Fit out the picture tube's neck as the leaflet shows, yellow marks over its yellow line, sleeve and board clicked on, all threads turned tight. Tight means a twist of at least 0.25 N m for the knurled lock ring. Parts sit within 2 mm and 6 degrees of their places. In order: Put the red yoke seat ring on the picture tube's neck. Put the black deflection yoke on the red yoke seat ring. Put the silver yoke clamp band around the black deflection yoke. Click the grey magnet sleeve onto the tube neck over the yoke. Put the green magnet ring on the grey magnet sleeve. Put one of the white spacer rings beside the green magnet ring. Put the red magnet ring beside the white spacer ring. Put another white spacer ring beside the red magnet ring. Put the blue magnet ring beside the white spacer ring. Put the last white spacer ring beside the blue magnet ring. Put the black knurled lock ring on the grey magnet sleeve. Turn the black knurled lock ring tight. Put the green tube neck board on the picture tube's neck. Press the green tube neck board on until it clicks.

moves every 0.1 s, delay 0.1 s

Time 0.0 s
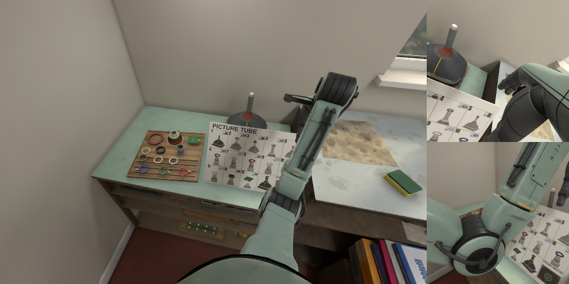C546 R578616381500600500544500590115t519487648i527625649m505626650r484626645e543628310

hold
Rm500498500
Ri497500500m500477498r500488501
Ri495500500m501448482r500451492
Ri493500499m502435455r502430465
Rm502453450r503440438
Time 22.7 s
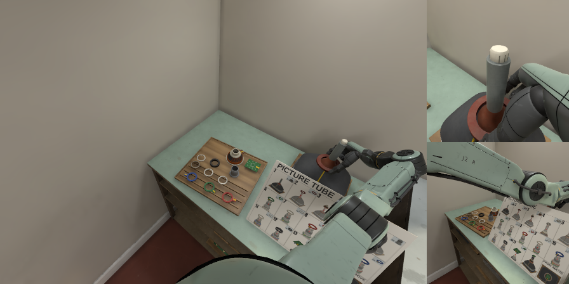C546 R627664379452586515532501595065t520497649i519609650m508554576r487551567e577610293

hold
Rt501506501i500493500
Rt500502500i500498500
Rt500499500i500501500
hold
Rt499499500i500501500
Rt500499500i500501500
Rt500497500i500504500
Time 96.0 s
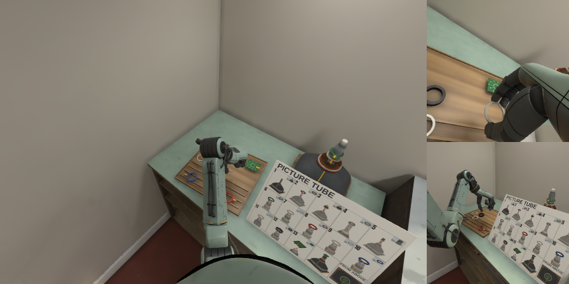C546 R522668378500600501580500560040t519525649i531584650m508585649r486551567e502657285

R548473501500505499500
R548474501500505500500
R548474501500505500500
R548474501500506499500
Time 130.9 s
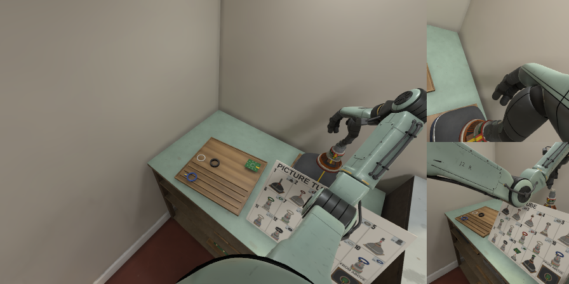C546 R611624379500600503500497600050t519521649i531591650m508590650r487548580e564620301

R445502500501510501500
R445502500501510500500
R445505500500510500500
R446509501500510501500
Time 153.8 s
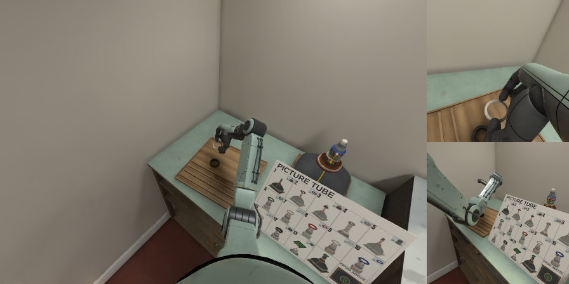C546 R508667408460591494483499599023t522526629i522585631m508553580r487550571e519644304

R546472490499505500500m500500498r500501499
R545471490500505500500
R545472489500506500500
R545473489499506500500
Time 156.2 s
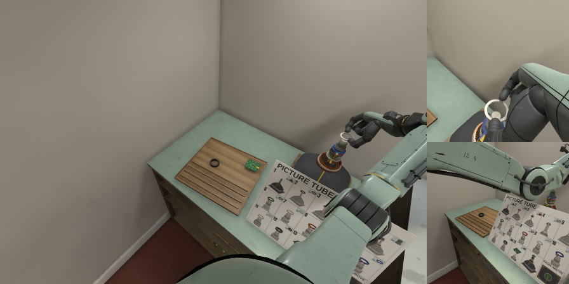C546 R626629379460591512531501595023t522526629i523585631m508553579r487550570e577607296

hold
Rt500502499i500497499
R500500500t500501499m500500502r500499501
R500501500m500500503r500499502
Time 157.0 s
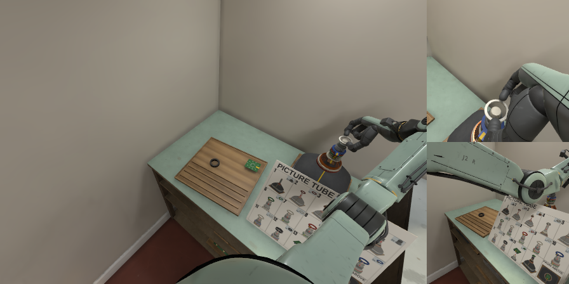C546 R626633379460590514532499595023t522526629i522585630m508553581r487550572e576610294

R500518500501497501500
R500508501500495500500
R500502501500494499500
R500502500500493500500
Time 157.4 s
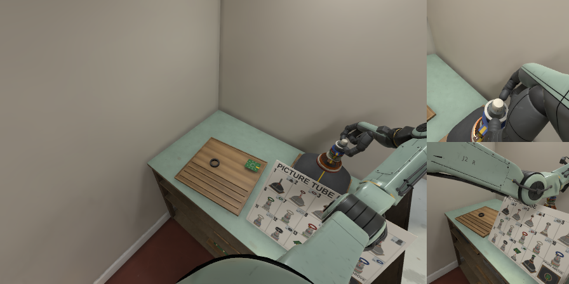C546 R626639379458590512526499597023t522526629i522585630m508553582r487550573e577609295

R501501501500493500500
R500502501500493500500
R500502501500493500500t500502499
R500502500500494499500
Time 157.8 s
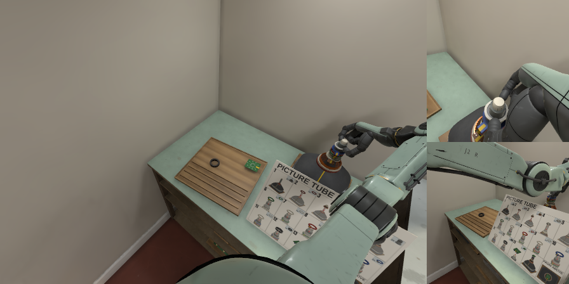C546 R626640379457590507515499599023t522526629i522585630m508553582r487550573e580601296

R500500500500497499500
R500500500500499500500t499501499
hold
hold
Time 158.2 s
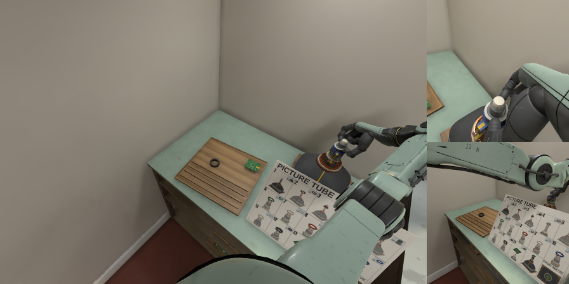C546 R626640379457590506512499599023t522526629i522585630m508553582r487550573e581599297

R500496500
R499493500
R499494500
hold
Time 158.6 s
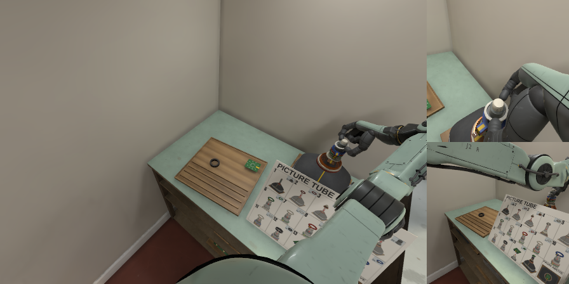C546 R626638379457590506512499599023t522526629i522585630m508553582r487550573e581599297

hold
R501500500501502502500
R501500499502505505500
R501500498502507506500
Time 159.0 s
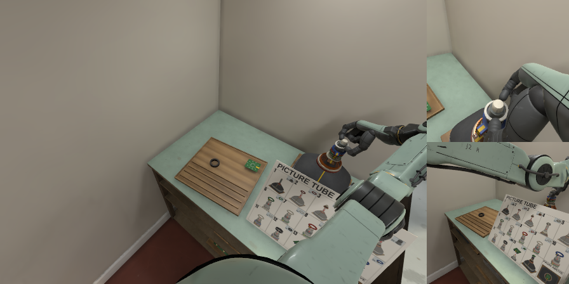C546 R626638379454589509515498599023t522526629i522585630m508553582r487550573e581600296

R501500499503507506500
R500500499503507506500
R500501499503508506500
R501500499503507506500
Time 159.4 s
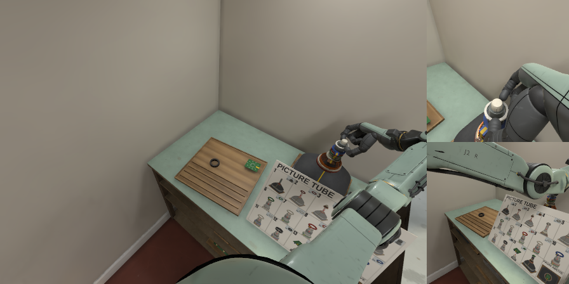C546 R626637379448584518527496596023t522526629i522585630m508553582r487550573e580606293

R500500499502505505500
hold
R500501500501501501500
R500500500
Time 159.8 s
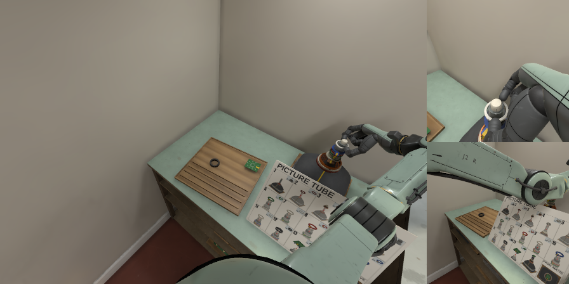C546 R626637379445581523532495595023t522526629i522585630m508553582r487550573e579609291

hold
hold
R500500500500501500500
R500502500500502501500
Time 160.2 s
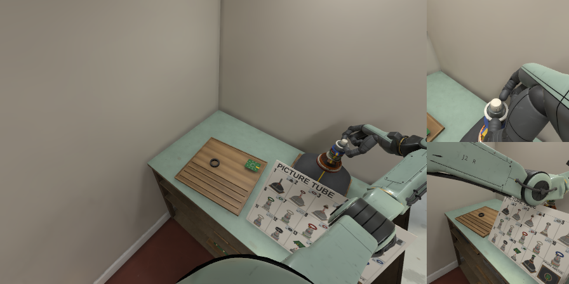C546 R626637379445581523532495594023t522526629i522585630m508553582r487550573e579609291

R499503499500504501500
R499503499500506501500
R499503499500508500500
R500502499500508500500
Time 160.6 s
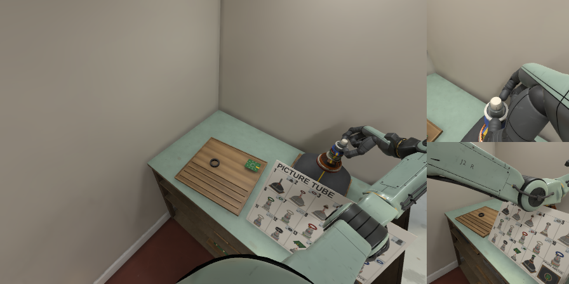C546 R626639379447580528541495591023t522526629i522585630m508553582r487550573e576615289

R499502500500507500500
R500502500500506500500
hold
hold
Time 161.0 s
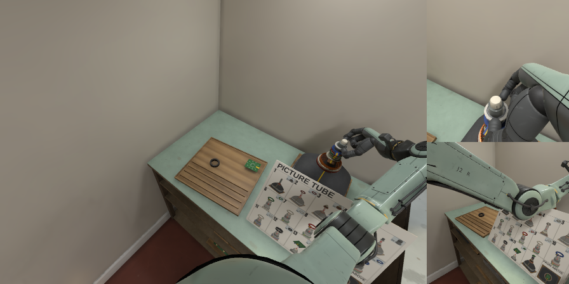C546 R626640379450580532548495588023t522526629i522585630m508553582r487550573e574620288

hold
R500501500500497500500
R500502500500493500500
R500503501500491500500
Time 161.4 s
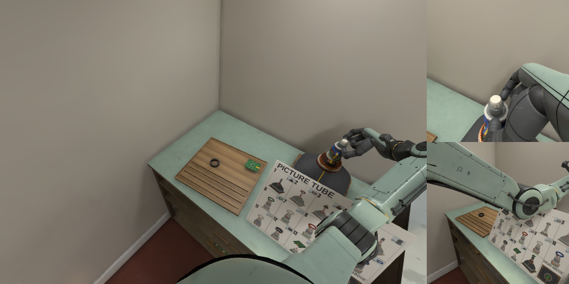C546 R626640379448580530544495590023t522526629i522585630m508553582r487550573e575618289

R500504501500491500500
R500503501500492500500
R501503501500492500500
R500504500500494500500t500502500i501496499m500500499r500500499
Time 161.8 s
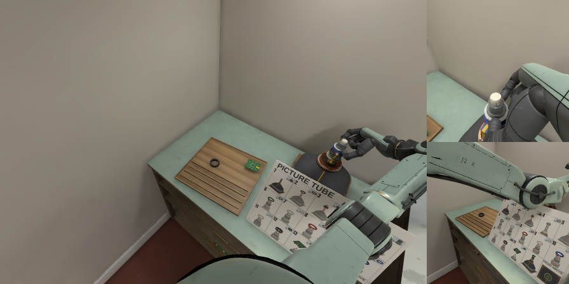C546 R626642379444580523531495595023t522526629i522585630m508553582r487550573e579609291

R500505500t500503499m500500498
Rr500500498
Rt500502499i500497499r500500499
Rm500500501r500500501
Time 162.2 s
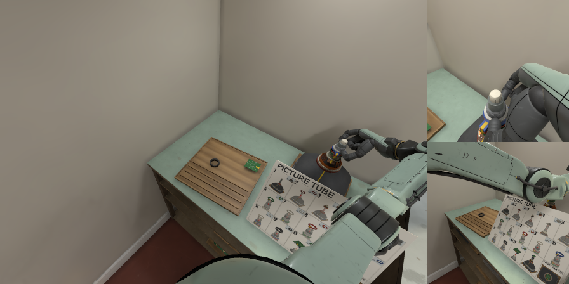C546 R626643379444580521529495595023t522527629i523585631m508553580r487550571e580607291

hold
Rt500501499
Rt500501500i500499500m500500499r500500499
Rt500499500i500501500
hold
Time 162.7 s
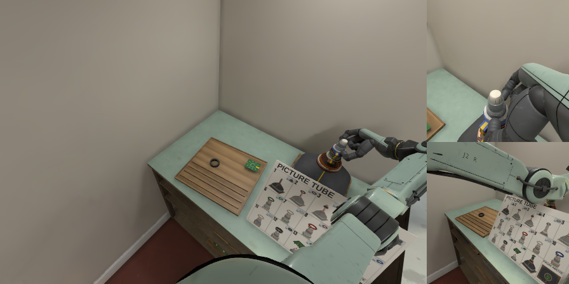C546 R626643379444580521529495595023t522526629i522585631m508553580r487550571e580607291

Rt500498500i500502500
Rt500497500i500504500m500500504r500499503
Rt500498500i500503500m500500507r500499506
Rm500500507r500499506
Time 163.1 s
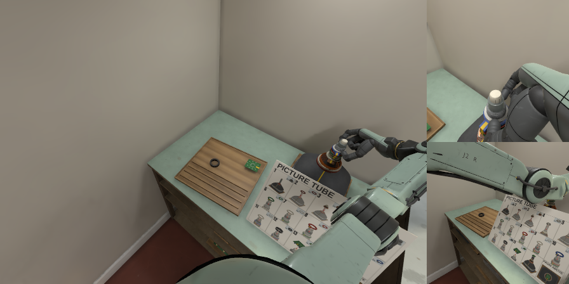C546 R626643379444580521529495595028t522523629i522589631m508553583r487549574e580607291

Rm500500505r500499505
Rm500500503
Rr500500502
Rm500500501r500500501
hold
R500498500
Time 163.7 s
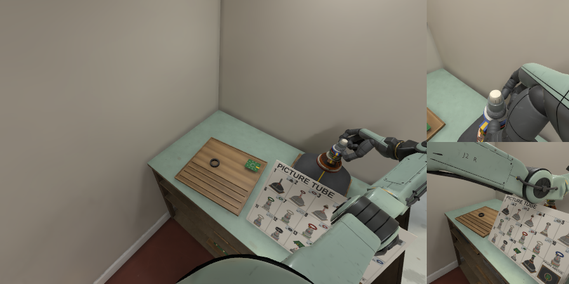C546 R626643379444580521529495595028t522523629i522589631m508553589r487548579e580607291

R500489500
R499477500
R498465500
R494459501
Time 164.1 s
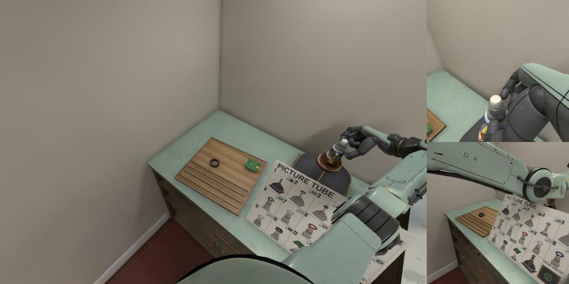C546 R625636379444580521530495595028t522523629i522589631m508553589r487548579e580606292

R482469503499499499500
R471485506499499498500
R464495508499499498500
R459498509499499498500
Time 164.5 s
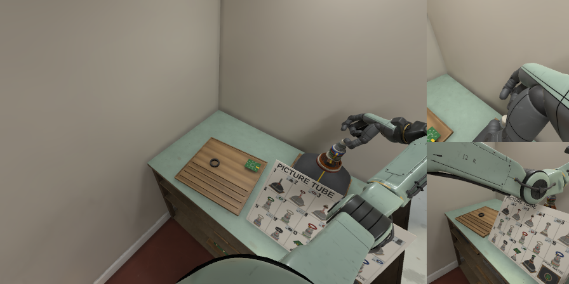C546 R617625381446582521529495596028t522523629i522589631m508553589r487548579e575613294

R460503508
R472510505500499500500
R487514502
R497509501
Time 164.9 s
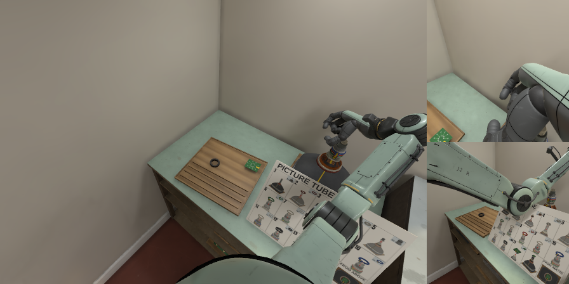C546 R603627383448583520528495596028t522523629i522589631m508553589r487548579e568622294

hold
hold
hold
hold
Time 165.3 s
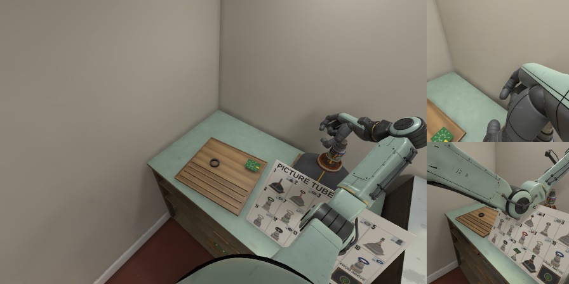C546 R602629384447583519528495596028t522523629i522589631m508553589r487548579e567623294

hold
Rt500499502i500502503m500500502
Rt500493511i500511513m499502518
Rt502479519i504525519m498518543
Rt501471516i505531513m499555555
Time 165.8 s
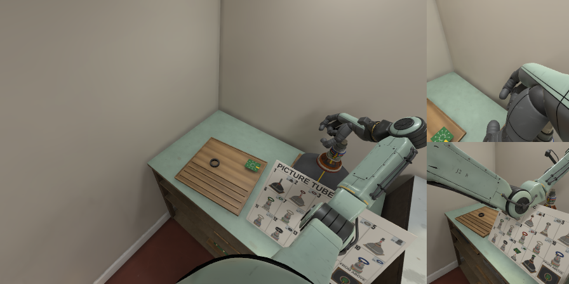C546 R602629384447583519528495596036t522519636i522597640m507553600r487548579e567622295

Rt498472507i506522505m501568540
Rt497483500i506509500m502546516
Rt497493499i504502500m502524501
Ri502501500m501510500
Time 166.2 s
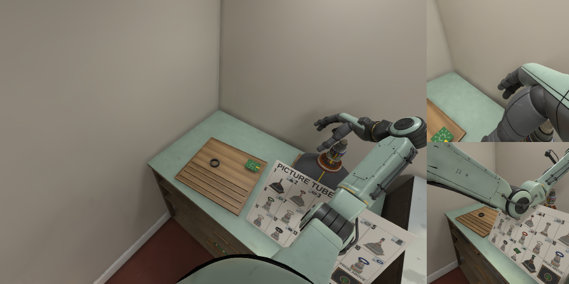C546 R602629384447583519528495596113t521488648i530624649m508617650r487548579e567622294

hold
R498501500t499506501i500496501m500496500
R488506502499500498500t500509501i500492501m500490500
R477512504498499496500t500511501i500490501m500488500
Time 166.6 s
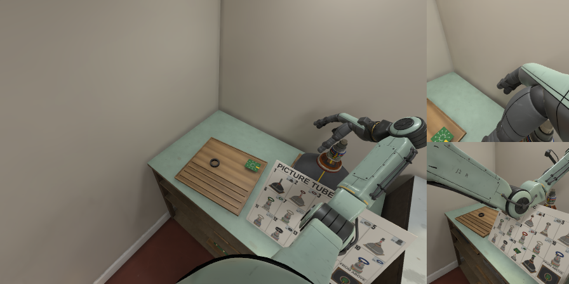C546 R602629384448583519528495596112t520491648i531622650m508622650r487548579e566624295

R464519507498498495500t500511500i500490500m500490500
R456523509498498493500t500511500i500490500m500490500
R451526510498499493500t500511500i500490500m500489500
R451526510498499493500t500511500i500490500m500489500
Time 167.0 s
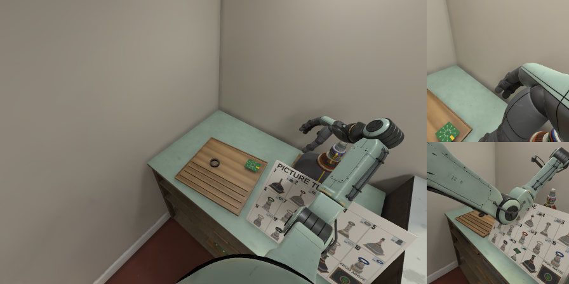C546 R586638387455588516526496597084t520505649i530609650m508608650r487548579e552635295

R451526510497498492500t500510500i500490500m500490500
R451526510497498492500t500503500i500491500m500495500
R451526510498498493500t500502500i500497500m500497500
R450526509498498493500t500499500
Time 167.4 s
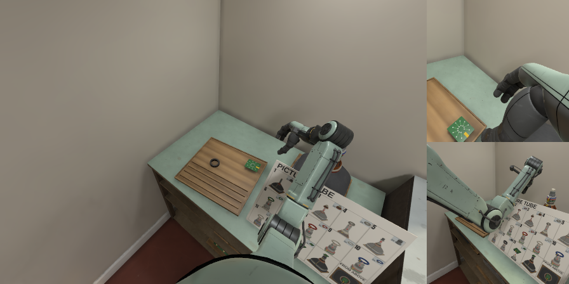C546 R567649391464593512524497597064t520514649i530598650m508597650r487548579e541643295

R451526509497498493500t500504499i500499499m500497499r500500499
R451526510497498493500t499500500m500499500r500500501
R451526510498499492500t499500500i500499500
R450527509498499492500t500501500r500500501
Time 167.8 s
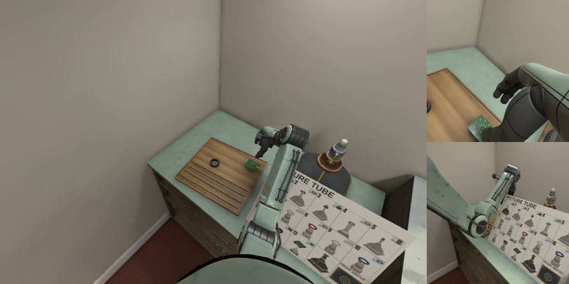C546 R543662396476597507521499598061t519515649i530596650m508595650r487548580e522651293

R450526509498498493500t500502500
R451526510498498493500
R451527510499499492500
R451526509499499492500
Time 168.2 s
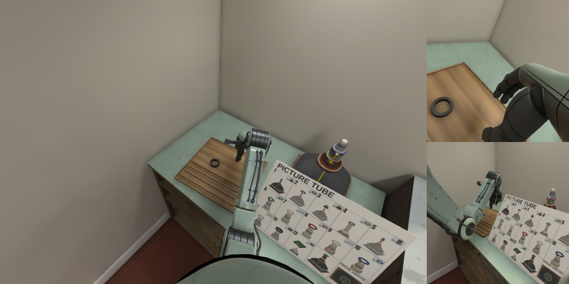C546 R522674400487599503518500598060t519517649i530596650m508596650r487548580e510654291

R452525509498498493500
R455525508498498493500
R467522506499499495500
R481519503500500497500
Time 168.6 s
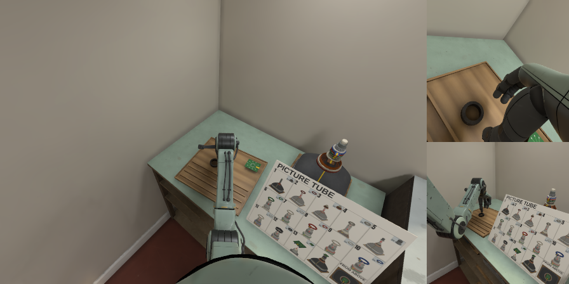C546 R502685404499600499516501599060t519517649i530596650m508596650r487548580e501654291

R493511501
R499503500
hold
hold
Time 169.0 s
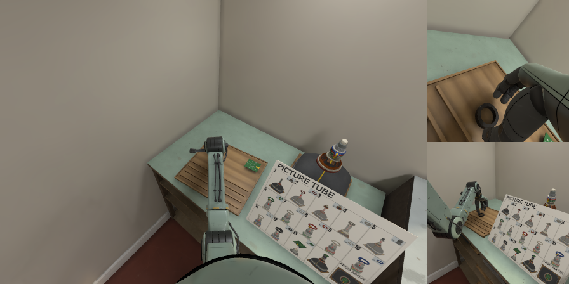C546 R499689404500600499516500599060t519517649i530596650m508596650r487548580e500654291

R499508501
R499516502
R500517501501499500500
R500513500
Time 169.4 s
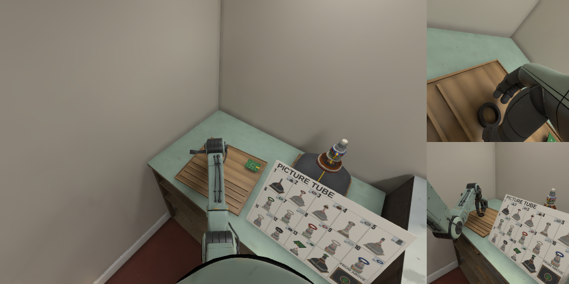C546 R499693405500600500516500599060t519517649i530596650m508596650r487548580e500655290

R500508500
hold
hold
Rt500502500i500498500m500498500
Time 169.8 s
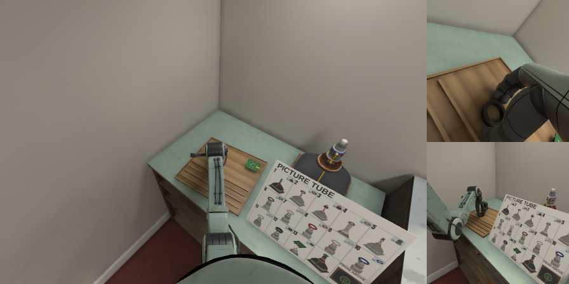C546 R499696405500600500516500599060t519517649i530596650m508595650r487548580e500655290

Rt500505500i500495500m500495500
Rm500495500
Ri500495500m500495500
Rt500504500i500494500m500495500
Rt500504500i500494500m500495500
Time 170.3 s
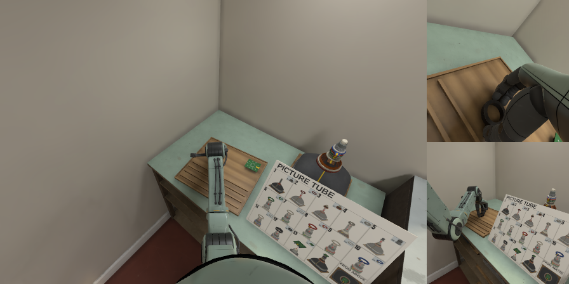C546 R499696405500600500516500599049t519521649i530589650m508589650r487548580e500655290

Rt500504500i500494500m500495500
Rt500501500i500498500m500499500
Rt500507499i500497499m500498499r500500498
Rt501513498i500494498m500496498r500500496
Rt501517497i499492498m500493498
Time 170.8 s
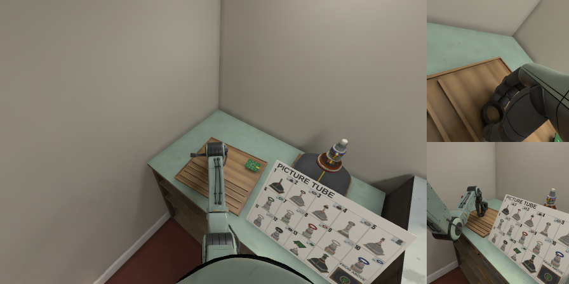C546 R499696405500600500516500599046t519521649i531587650m508587650r487548579e500655290

Rr500500496
Rt501517497i499491498m500493498r500500497
Rr500500497
Rr500500497
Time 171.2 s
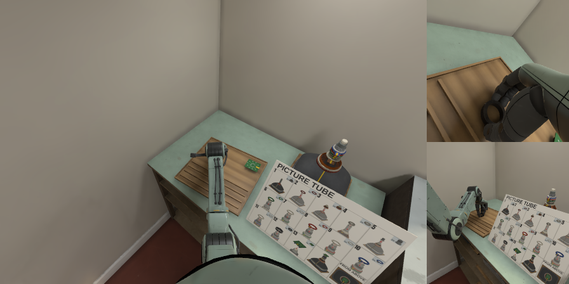C546 R499696405500600500516500599044t519522649i531586650m508586650r487548574e500655290

R500499500
R500490500r500501497
R503480499
R515474497500498500500r500501497
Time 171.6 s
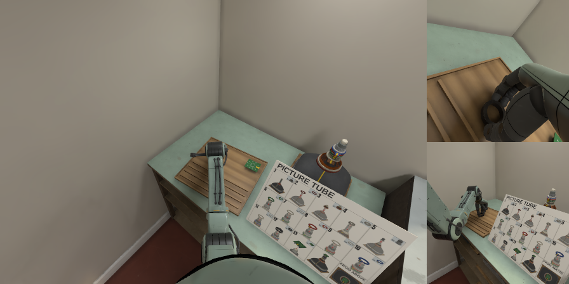C546 R499693405500600501516499599044t519522649i531586650m508586650r487549571e501655290

R529471494500495500500
R539471493499494501500t502516497r500501498
R543472492499494501500
R545472492500493500500
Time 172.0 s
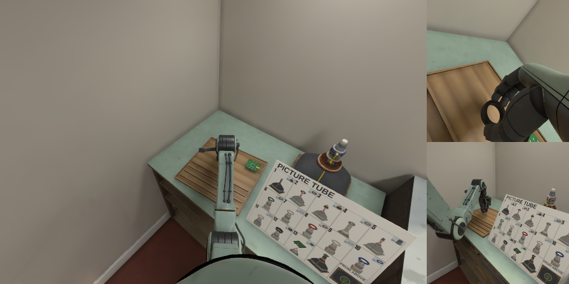C546 R512681402500600500509500600044t519522649i531586650m508586650r487550568e507654291

R544472492500493500500r500502499
R544472492499493500500
R544472492499493500500
R543472492499493500500
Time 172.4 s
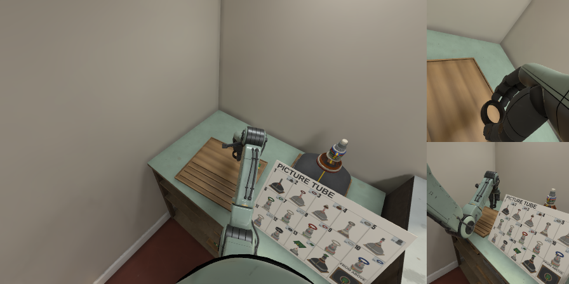C546 R529670399500600501499499600044t520522648i531586650m508586649r487552567e515652294

R543472492500494500500
R544472491500494500500
R544472491499493500500
R543472492499493499500
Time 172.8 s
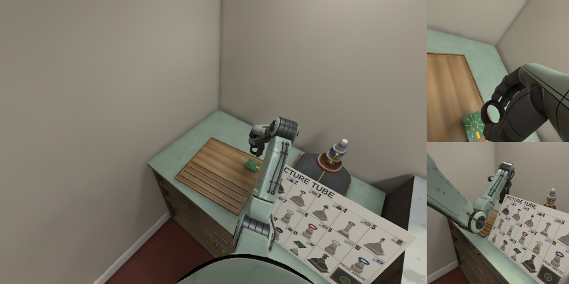C546 R551656394500600501488499599044t520522648i531586650m508586649r487552567e530644300

R543473492500493500500
R543472492500493500500
R544472492500494500500
R544472492500494500500
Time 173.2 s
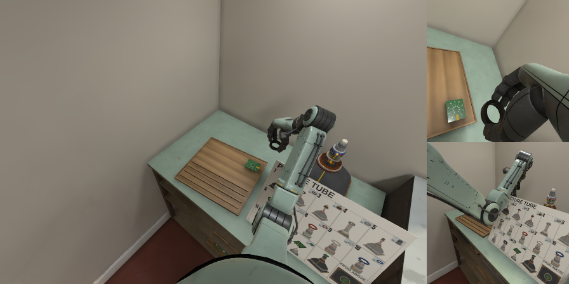C546 R570644391500600501477499597044t520522648i531586650m508586649r487552567e544634304

R543472491499494500500
R543472491499494499500
R544472492500493499500
R544473492500493500500
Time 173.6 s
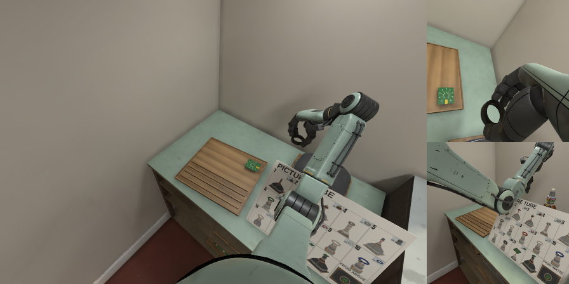C546 R589632387500600500467500594044t520522648i531586650m508586649r487552567e559620306

R544475491500494500500
R545478491500494500500
R545482491501493499500
R540489492501494499500
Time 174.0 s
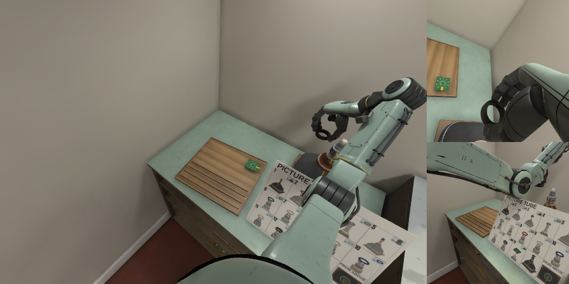C546 R609622383499600500457500590044t520522648i531586650m508586649r487552567e572602306

R533497493500496499500
R529501495500497499500
R521507497500497499500
R512514498
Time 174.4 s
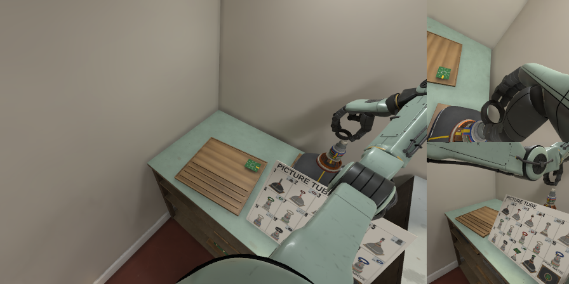C546 R623621380500600500451500587044t520522648i531586650m508586649r487552567e579588304

R505513499
hold
hold
hold
